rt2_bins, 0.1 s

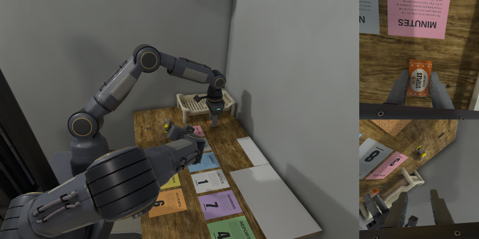R 421 172 1058, -13 91 -40, -86 11 51, 33. L 587 367 957, 0 0 -100, -16 99 0, 30. Base. Camera 406 -495 1572, 2 82 -57, 100 -4 -3

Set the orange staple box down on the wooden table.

0 128 119 128 126 99 140 179 129 128 123 128 128 128 190 128 128 128
